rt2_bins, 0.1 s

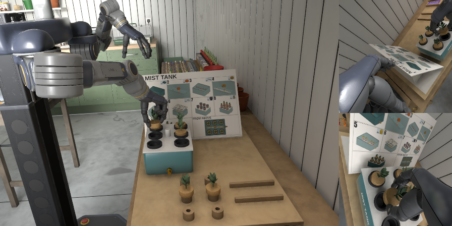R 389 -87 169, 0 0 -100, 70 71 0, 37, tips 15 21 124, 23 73 125, 7 73 125, -10 42 56, -22 42 51. L 300 226 360, 0 0 -100, -92 40 0, 96, tips 15 12 123, 21 -106 124, 4 -106 125, -13 -107 122, -28 -104 102. Base. Camera 477 -1002 560, -3 93 -37, 100 1 -6

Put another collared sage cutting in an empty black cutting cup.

0 128 128 128 128 128 128 196 128 128 128 128 128 128 128 128 128 128 128 128 128 128 128 128 128 128 128 128 128 0 128 128 128 128 128 128 128 128 128 128 128 128 128 128 128 128 128 128
